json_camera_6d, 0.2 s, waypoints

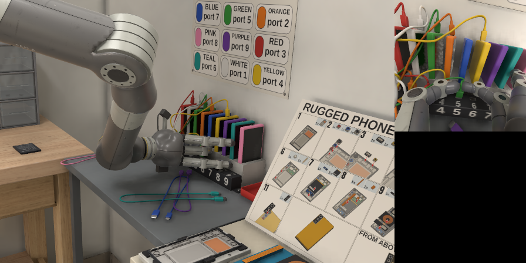R 20 43 1264, 80 0 60, 59 15 -79, 1, tips 0 -14 157, 30 112 167, 0 11 160, -30 106 171. Base. Camera 473, 4 -96 -29
{"arm": {"position": [0.020, 0.043, 1.264], "rotation": [0.087, -0.989, -0.119, 0.594, 0.147, -0.791], "gripper": 0.001, "thumb": [0.000, -0.014, 0.157], "index": [0.030, 0.112, 0.167], "middle": [0.000, 0.011, 0.160], "ring": [-0.030, 0.106, 0.171]}, "base": [0.000, 0.000, 0.000]}

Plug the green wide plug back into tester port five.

{"arm": {"position": [0.025, 0.052, 1.270], "rotation": [0.068, -0.992, -0.102, 0.639, 0.122, -0.759], "gripper": 0.000, "thumb": [0.000, -0.011, 0.156], "index": [0.030, 0.106, 0.170], "middle": [0.000, 0.007, 0.158], "ring": [-0.030, 0.106, 0.171]}, "base": [0.000, 0.000, -0.001]}
